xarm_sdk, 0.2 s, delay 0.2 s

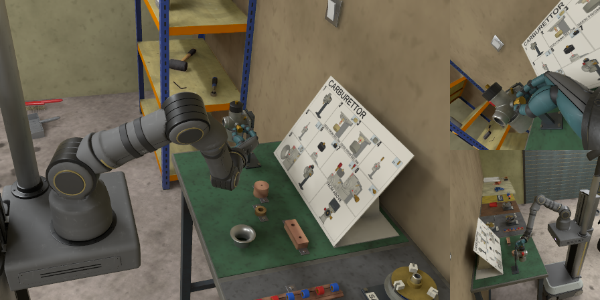R 525 252 159, -1 100 0, 100 1 1, 13, tips 12 24 105, 21 49 106, 6 51 106. Base. Camera 89 -865 903, 27 78 -56, 95 -29 6
arm.set_servo_cartesian([525.1, 252.4, 159.3, 75.0, -89.4, -164.6])
arm.set_gripper_position(138)
arm.move_thumb(12.4, 24.4, 104.5)
arm.move_index(20.8, 48.9, 106.0)
arm.move_middle(5.8, 51.3, 105.7)
base.move(0.0, 0.0, 0.0)

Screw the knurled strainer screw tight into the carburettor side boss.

arm.set_servo_cartesian([523.1, 253.2, 158.6, -89.9, -42.2, 0.3])
arm.set_gripper_position(0)
arm.move_thumb(13.7, 38.7, 100.4)
arm.move_index(18.5, 42.8, 102.9)
arm.move_middle(5.2, 45.0, 102.5)
